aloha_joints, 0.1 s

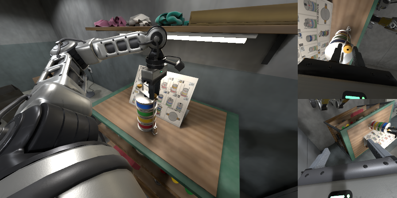R joints 143 89 -86 124 -35 103 -127, 222 -260 1267, 11 52 -85, -13 85 50, 110. L joints 126 74 -107 118 -73 100 -31, 352 319 1120, 0 0 -100, -97 -25 0, 31. Torso joints 463. Base. Head 49 35. Camera 98 66 1352, 54 61 -58, 75 -66 0
[2.192, 1.284, -1.872, 2.057, -1.280, 1.750, -0.547, 0.28, 2.498, 1.547, -1.505, 2.168, -0.608, 1.801, -2.210, 1.00, 0.463, 0.000, 0.000, 0.000, 0.848, 0.619]

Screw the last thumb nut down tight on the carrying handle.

[2.176, 1.286, -1.854, 2.057, -1.282, 1.755, -0.712, 0.19, 2.498, 1.547, -1.505, 2.168, -0.608, 1.801, -2.210, 1.00, 0.463, 0.000, 0.000, 0.000, 0.847, 0.619]
